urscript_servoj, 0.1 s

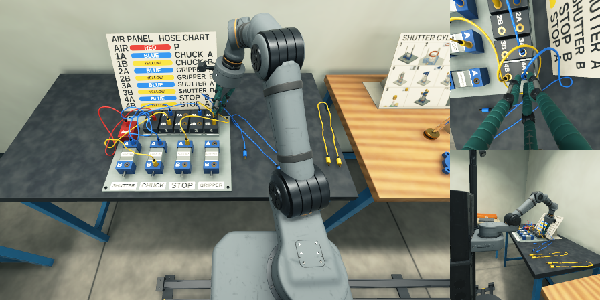R joints -2 -13 41 75 -4 75 41, 630 201 86, -3 26 -96, 81 57 13, 17. Torso joints 716. Base. Head 0 55. Camera 10 169 689, 57 0 -82, 0 -100 0
servoj([-0.0407, -0.2259, 0.7106, 1.3038, -0.0660, 1.3051, 0.7160])
rq_move(222)
set_torso([0.716])
set_base([0.000, 0.000, 0.0000])
set_head([-0.0017, 0.9600])

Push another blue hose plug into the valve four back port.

servoj([-0.0581, -0.2233, 0.7308, 1.2951, -0.1105, 1.2911, 0.7584])
rq_move(255)
set_base([0.000, 0.000, -0.0003])
